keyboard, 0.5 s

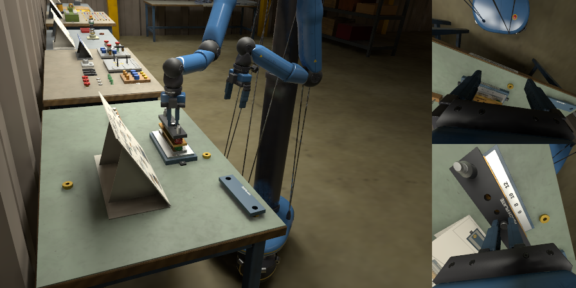R -144 566 1320, 0 100 0, 100 0 8, 20. L 105 490 1406, -12 99 -3, 56 4 -82, 94. Base. Camera 691, 2 44 90, 100 -5 0

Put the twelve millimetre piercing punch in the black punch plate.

R> a8 r21 w5 z4
